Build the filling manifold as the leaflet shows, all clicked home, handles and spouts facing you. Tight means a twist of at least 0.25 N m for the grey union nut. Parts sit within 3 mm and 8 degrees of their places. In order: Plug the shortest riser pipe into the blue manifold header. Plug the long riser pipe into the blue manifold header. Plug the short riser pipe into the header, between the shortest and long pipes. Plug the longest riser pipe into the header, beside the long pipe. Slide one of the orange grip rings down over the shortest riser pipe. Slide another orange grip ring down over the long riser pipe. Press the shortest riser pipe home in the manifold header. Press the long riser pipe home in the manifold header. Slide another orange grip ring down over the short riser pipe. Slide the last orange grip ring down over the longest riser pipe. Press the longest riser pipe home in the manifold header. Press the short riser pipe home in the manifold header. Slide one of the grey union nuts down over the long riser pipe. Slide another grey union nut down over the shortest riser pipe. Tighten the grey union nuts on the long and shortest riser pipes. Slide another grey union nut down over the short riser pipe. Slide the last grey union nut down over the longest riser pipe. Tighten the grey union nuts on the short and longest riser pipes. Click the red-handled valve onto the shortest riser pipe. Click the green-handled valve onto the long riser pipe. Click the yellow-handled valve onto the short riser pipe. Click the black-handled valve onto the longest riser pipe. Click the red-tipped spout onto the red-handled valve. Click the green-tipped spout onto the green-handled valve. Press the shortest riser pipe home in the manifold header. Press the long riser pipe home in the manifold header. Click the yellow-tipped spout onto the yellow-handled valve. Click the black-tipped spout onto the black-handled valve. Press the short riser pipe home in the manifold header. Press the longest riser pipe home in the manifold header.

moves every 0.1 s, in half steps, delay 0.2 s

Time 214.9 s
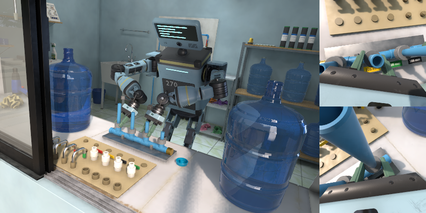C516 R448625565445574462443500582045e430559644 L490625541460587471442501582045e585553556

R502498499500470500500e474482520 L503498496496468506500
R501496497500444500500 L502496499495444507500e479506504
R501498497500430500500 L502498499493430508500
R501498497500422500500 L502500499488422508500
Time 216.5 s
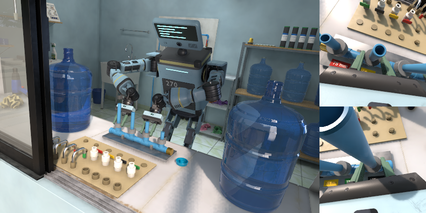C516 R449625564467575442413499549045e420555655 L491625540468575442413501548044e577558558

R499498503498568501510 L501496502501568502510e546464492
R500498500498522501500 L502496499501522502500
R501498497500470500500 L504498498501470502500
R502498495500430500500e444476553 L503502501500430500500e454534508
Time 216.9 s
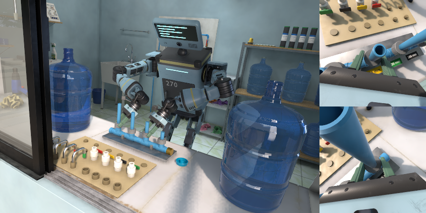C516 R448625565441574469453499588045e434561640 L490625540442575468453501588054e592551555

R502498495500408500500 L501500497499408498500
R504500498500400500500e433468584 L501500497499400498500e403532525
R504502500500402500500 L504502498499402498500
R506500499500412500500e465460554 L504500498497414499500
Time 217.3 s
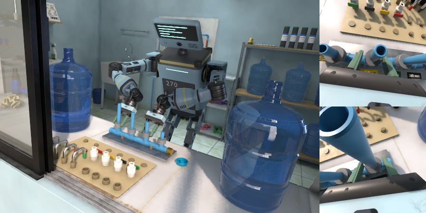C516 R448625564465575443414499551055e424557650 L491625540467575442414500550054e584556557

R506502499501426497460 L504502500500430500460
R504498498501470497460 L503500501500470500460
R498500501500526500460 L500500500499524498460e522488486
R494500501500564500490 L498500501500566500490
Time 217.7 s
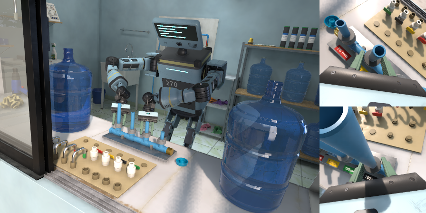C516 R450625564504575434400500495045e416549662 L492625540504574433400500494045e565562564

R494498501500584500490e532536452 L498500501500586500490e591472463
R495498503498594501490 L499500503500594500490
R495498503498598501500e561530422 L499500503500598500500e595468474
R497498504498590501500 L500498504500590500500
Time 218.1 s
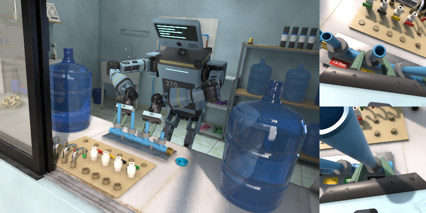C516 R448625564471575441410500544045e420555656 L491625540471574440410500544044e576559559

R500498504498574501500 L502498504500574500500
R502498504500540500510e534508469 L504498503500540500510
R503498501500486500500 L504498500500488500500e496502502
R501498497498440501500 L505500497500440500500
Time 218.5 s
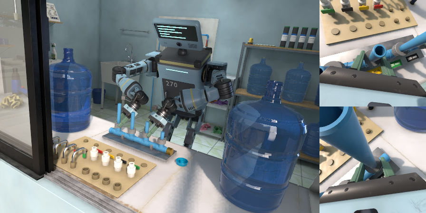C516 R447625565441574468452499588046e433562642 L490625541442575467451500587044e592553555

R501502497499412498500e431476571 L502500499500412500500e432534512
R503504496502402499500 L502502499499402498500
R503500496500400500500e442466576 L503498496499402498500e396528530
R505498497499408498500 L504500498499410498500
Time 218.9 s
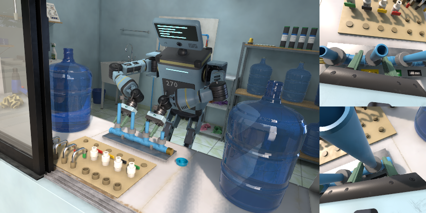C516 R448625564463575445417499555055e425558649 L491625540463574444416500555054e586556556

R506498499499424498500 L505500502499424498500
R504500500500456500460 L504502503500456500460
R500500500500508500460e503502496 L500500500500510500460e509492495
R496500500500556500460e514528479 L497500499500556500460e555478472
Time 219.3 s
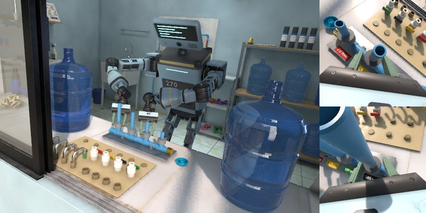C516 R449625564502574433400500497054e416551662 L492625540503574433400500496053e566563564

R493500499500584500490 L497500499500582500490
R494500501499596498490e547538433 L498500501500596500490e601470464
R494500501499598498490 L498498501500600500490
R496500502500596500500e568528423 L499498503500594500500e587466481
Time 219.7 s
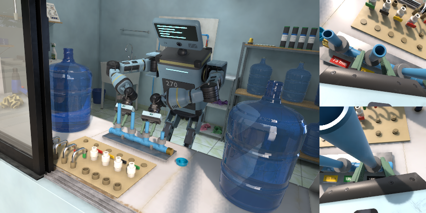C516 R449625564473575439408500540045e419556658 L491625540474575439408500539044e575560560

R497500504498580501500 L499498503499578503500
R499500503498550501510 L501498502499550503511
R500500500498496501500 L504498500500496500500e502498499
R501500497500448500500e457480540 L505498497500448500500e473522505
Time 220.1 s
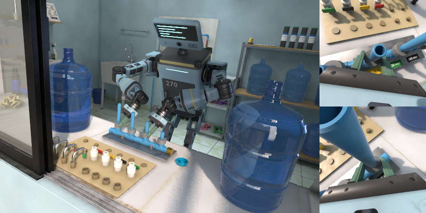C516 R448625565441574468451499587045e433562642 L490625541442575467450501587044e592553555

R500498496500416500500 L506500495500416500500
R504498495499402498500e431468580 L506500495500402500500e414534521
R506502499500398500500 L504502500500400500500e397530530
R505500497500404500500 L503500501499406498500
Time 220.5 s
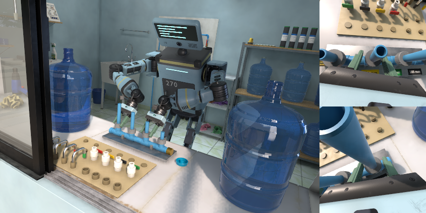C516 R448625564460575446419499559055e426559649 L491625540462575446418500558055e587557556

R504502500502418499500 L503500501499420498500
R504498500501442497500e488458515 L503500501500442500500e437514530
R504496498499470498500 L503500501500470500500
hold
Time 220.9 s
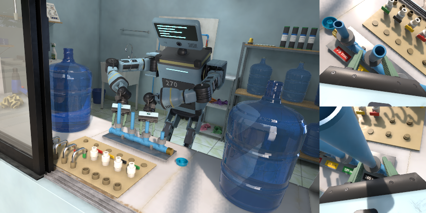C516 R449626564502575434400499497055e416552662 L492625540503574433400500496055e566563564

hold
hold
hold
R497502499500528500460 L496500502500528500460
R495502498500558500460 L494502501498558501460
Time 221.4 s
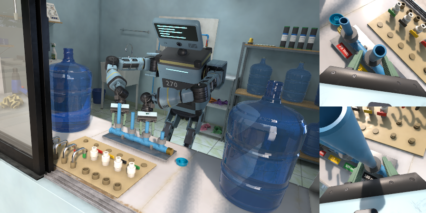C516 R449625564507574434401500489055e416548663 L492625540508574434401500488055e562564566

R493500499500578500460e523542466 L497502499499578503460e584476462
R491500500498592501490 L496500500501592502490
R492500502498600501490e558534424 L496500502500598500490e601468469
R494500501500600500490e570528417 L497500504501598502490
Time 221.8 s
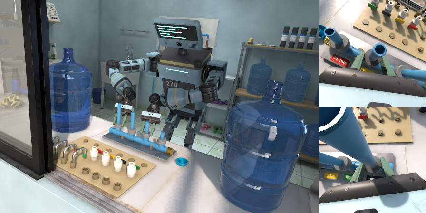C516 R449625564478575438406500534044e418555659 L491625540477574437406501535045e573561560

R496500502500586500500 L497498504501584502500
R498500501498562501511 L499498503500562500510
R500500500500512500500 L500500500500512500500
R501500497500460500500e467484528 L502500499503460501500e481520503
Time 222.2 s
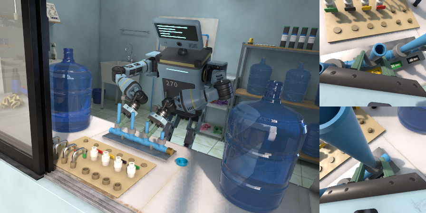C516 R448625565443574466449500586044e432562643 L490625541443574465449501586044e592554555

R498500496498424501500 L502500499502424499500
R501500497500406500500e430470578 L501498497499404498500e417534518
R504500498502400499500 L502500495497398499500
R505500497500402500500e451460570 L503500496498402501500e395530536
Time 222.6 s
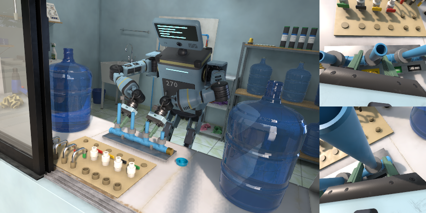C516 R448626564458574448422500563055e427561648 L491625541458575448423500563054e588556556

R506502499499414498500 L504502500500414500500
R504498498499436498460 L504500500499436498460
R500498500500486500460 L503500501499486498460
R497498499500540500460 L496500502500540500460e539484480
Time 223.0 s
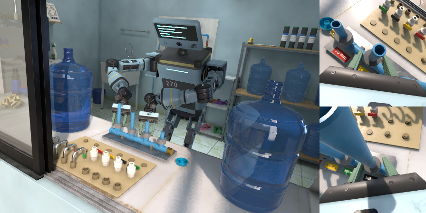C516 R449626564500574433400500500055e416553662 L491625540500574433400500500052e567563563

R493498499500576500490e523538466 L496500500500574500490
R491498500500594500490 L496500502500592500490
R492498502500598500490e554532425 L496498502500598500490e603470468
R495498503498598501500e566528419 L497498504500598500500
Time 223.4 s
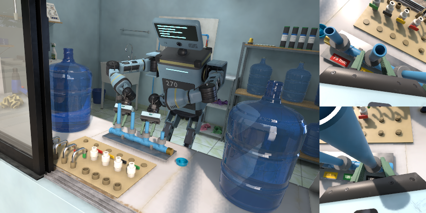C516 R449626564478575437406500533045e418556659 L491625540478574437406501533045e573561561

R495498503498586501500 L498498505501584502500
R497498504498566501510 L500498504501566502510e541462493
R500498500498518501500 L501498502500518500500
R503502496500464500500 L504498498500466500500
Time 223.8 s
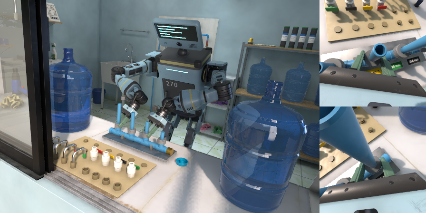C516 R448626565443574465448499585046e431563644 L490626541443574464447501585045e592555555

R499502498500428500500e440476558 L502502499502428499500
R501500497500406500500 L501500497500406500500
R503500496500398500500e435466583 L503500496498398501500e401532526
R505500497502398499500 L504500498500398500500
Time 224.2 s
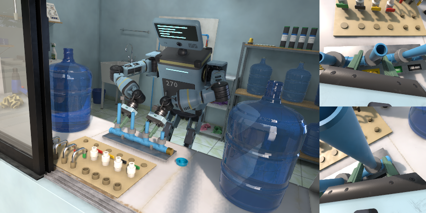C516 R448626564456574449424499565055e427562647 L491625540457575449424500565055e589557556

R508498498501412497500e466458549 L504498498499414498500
R506500499499432498460e483456524 L504502500499434498460
R502498499500482500460 L503500501500482500460
R497498499500536500460 L498498501500534500460
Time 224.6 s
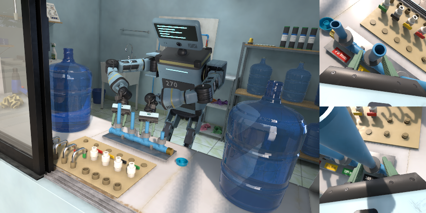C516 R449626564499575434400500501055e416554662 L491625540499574433400500501052e568564563

R493498499500572500490 L496498500500570500490e574476465
R491498500498592501490 L495498503500592500490
R491498500498598501490e554534425 L495498503500600500490e603466468
R494498501497600499500e566524419 L497498504500600500500
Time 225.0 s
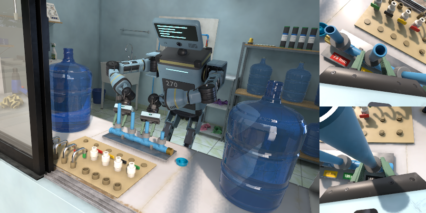C516 R449626564479575437405500531045e418556660 L491625540480574436405500531044e572562561

R495498503498588501500 L498496505501586502500
R497498504498570501510 L500496504501568502511e545462491
R498498501498524501500 L501496502501524502500
R501498497498470501500 L502496499500472500500
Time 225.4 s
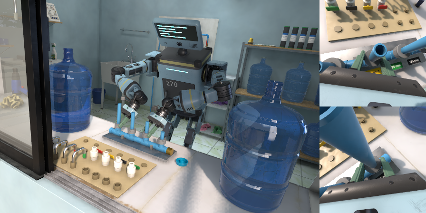C516 R448626565443575465447499585044e431563644 L490626541444575464446501584045e591556556

R501500497500430500500e441476557 L502502499500430500500
R500500496500408500500 L501502497500408500500
R503500496500398500500e433466584 L503500496500398500500e401534526
R506502499502398499500 L504500498499398498500
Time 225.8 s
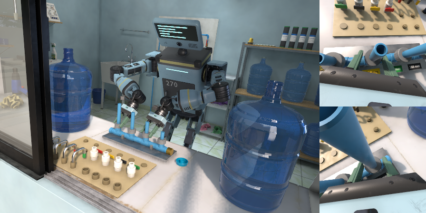C516 R448626564455574450425499566054e428562647 L491625540456574450425500566055e589557556

R506500499501410497500e464458552 L504500500497410499500
R506500499499428498460 L504502500499428498460
R504498498499474498460 L503500501500476500460e471502513
R499500498500530500460 L498498501500532500460
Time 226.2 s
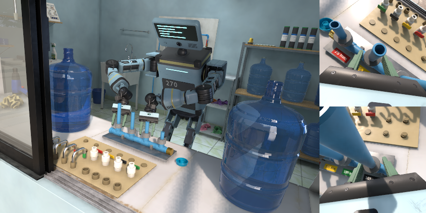C516 R449626564498575434400500502054e416554662 L491625540499574433400500502055e569564563

R492500497500570500490e519538472 L496500500500568500490
R491498500500590500490 L496498500498588501490e595472461
R491498500498598501490 L496498502500598500490
R492498502498602501500e566532419 L496498502501602502500e599466474
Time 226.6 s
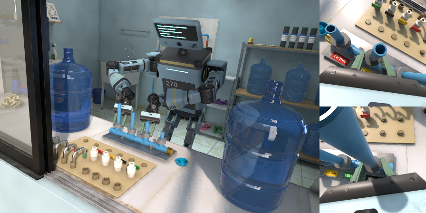C516 R449626564481575436404500529045e417556661 L491626540481574436404500529045e572563561

R495498503498590501500e569524424 L497498504501588502500
R496498502498572501510 L499498503501572502510
R498498501498530501500 L499498503501530502500
R501500497498476501500 L502496499498474501500
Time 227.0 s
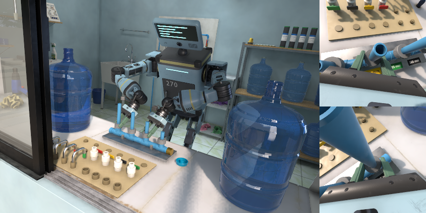C516 R448626565444575464446499584045e430564645 L490626541444575463446501584047e591556556

R499502498500432500500e444478553 L502500499500434500500e457532508
R501500497500408500500 L501500497500410500500
R504500495500400500500e432466582 L503500496500398500500e401532526
R505502497500398500500 L504502498500398500500
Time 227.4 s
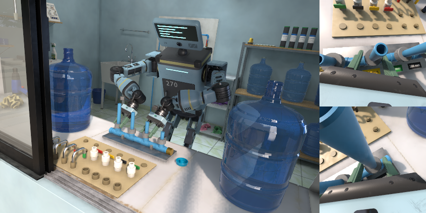C516 R448626564455574451426500567055e428563647 L491625540455574451427500568055e590557556

R506498499500408500500e461458556 L504500498497410499500
R507500501501426497500 L505502502499428498500
R504498498499452498500 L505500502500452500500
L502498499500480500500
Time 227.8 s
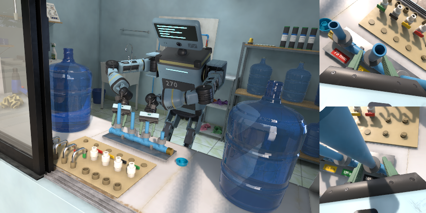C516 R449626564497575434400499503055e416555662 L491626540497574433400500504055e569565563

L500500500
R500498500500500500500
R500498500
hold
